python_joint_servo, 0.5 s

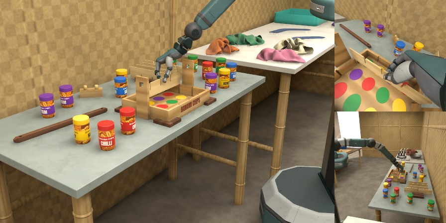R joints -14 85 50 6 46, 781 222 106, 6 46 -89, 93 -36 -13, 0, tips 16 39 124, 20 52 122, 4 51 123. Torso joints 829. Base. Camera 614 1738 572, 9 -92 -37, -100 -10 -1
arm.servo_j([-0.252, 1.489, 0.870, 0.112, 0.805])
arm.gripper.move(0.000)
arm.move_thumb(0.016, 0.039, 0.124)
arm.move_index(0.020, 0.052, 0.122)
arm.move_middle(0.004, 0.051, 0.123)
torso.move(0.829)
base.move(0.000, 0.000, 0.000)

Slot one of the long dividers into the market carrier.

arm.servo_j([-0.252, 1.508, 0.851, 0.112, 0.805])
arm.move_thumb(0.020, 0.068, 0.111)
arm.move_index(0.020, 0.035, 0.113)
arm.move_middle(0.005, 0.042, 0.118)
base.move(0.000, 0.000, -0.001)
